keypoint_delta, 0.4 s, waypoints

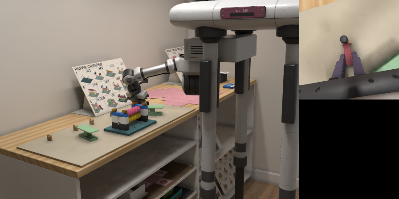R -55 493 1854, 29 86 42, 82 0 -57, 17. Base. Camera 1381, -1 23 97, 100 4 0

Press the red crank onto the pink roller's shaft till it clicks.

R500475499514500490486500509 B500500500
